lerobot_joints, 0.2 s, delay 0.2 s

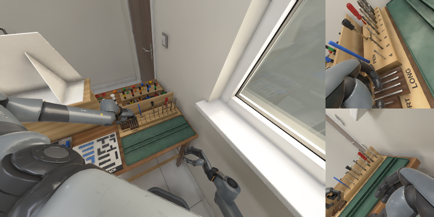R joints -22 29 -31 99 -59 30 155, 364 -19 57, -9 98 -17, 99 6 -16, 30, tips 17 23 123, 26 70 125, 6 70 124, -15 70 121. L joints 32 97 -77 117 45 -21 31, 451 403 41, -10 18 -98, -89 43 17, 9, tips 17 -29 107, 25 -64 109, 6 -44 74, -13 -40 66. Torso joints 697. Base. Head 20 48. Camera 125 27 666, 63 23 -74, 34 -94 0
{"right_j1.pos": -22.0, "right_j2.pos": 29.4, "right_j3.pos": -31.3, "right_j4.pos": 98.9, "right_j5.pos": -59.1, "right_j6.pos": 29.6, "right_j7.pos": 154.7, "right_grip.pos": 32, "right_thumb_x.pos": 17.0, "right_thumb_y.pos": 23.4, "right_thumb_z.pos": 123.5, "right_index_x.pos": 25.6, "right_index_y.pos": 70.1, "right_index_z.pos": 124.6, "right_middle_x.pos": 5.6, "right_middle_y.pos": 70.3, "right_middle_z.pos": 124.5, "right_ring_x.pos": -14.7, "right_ring_y.pos": 70.1, "right_ring_z.pos": 121.2, "left_j1.pos": 31.7, "left_j2.pos": 96.6, "left_j3.pos": -77.4, "left_j4.pos": 116.6, "left_j5.pos": 45.2, "left_j6.pos": -20.9, "left_j7.pos": 31.4, "left_grip.pos": 9, "left_thumb_x.pos": 16.8, "left_thumb_y.pos": -28.8, "left_thumb_z.pos": 107.0, "left_index_x.pos": 25.5, "left_index_y.pos": -63.8, "left_index_z.pos": 108.9, "left_middle_x.pos": 5.6, "left_middle_y.pos": -44.0, "left_middle_z.pos": 74.4, "left_ring_x.pos": -13.1, "left_ring_y.pos": -40.0, "left_ring_z.pos": 66.4, "t1.pos": 697.0, "forward.pos": 0.0, "left.pos": 0.0, "turn_left.pos": 0.0, "pan.pos": 20.2, "tilt.pos": 48.0}

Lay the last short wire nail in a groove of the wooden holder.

{"right_j1.pos": -22.0, "right_j2.pos": 29.4, "right_j3.pos": -31.3, "right_j4.pos": 98.9, "right_j5.pos": -59.1, "right_j6.pos": 29.6, "right_j7.pos": 154.7, "right_grip.pos": 32, "right_thumb_x.pos": 17.1, "right_thumb_y.pos": 23.0, "right_thumb_z.pos": 123.8, "right_index_x.pos": 25.6, "right_index_y.pos": 69.7, "right_index_z.pos": 124.7, "right_middle_x.pos": 5.6, "right_middle_y.pos": 69.9, "right_middle_z.pos": 124.6, "right_ring_x.pos": -14.8, "right_ring_y.pos": 70.4, "right_ring_z.pos": 121.2, "left_j1.pos": 19.2, "left_j2.pos": 103.9, "left_j3.pos": -68.3, "left_j4.pos": 125.7, "left_j5.pos": 14.0, "left_j6.pos": -23.8, "left_j7.pos": 62.9, "left_grip.pos": 9, "left_thumb_x.pos": 16.9, "left_thumb_y.pos": -28.4, "left_thumb_z.pos": 107.1, "left_index_x.pos": 25.0, "left_index_y.pos": -64.0, "left_index_z.pos": 108.8, "left_middle_x.pos": 5.6, "left_middle_y.pos": -44.1, "left_middle_z.pos": 74.5, "left_ring_x.pos": -13.3, "left_ring_y.pos": -40.0, "left_ring_z.pos": 66.5, "t1.pos": 697.0, "forward.pos": 0.0, "left.pos": 0.1, "turn_left.pos": 0.0, "pan.pos": 20.2, "tilt.pos": 48.0}
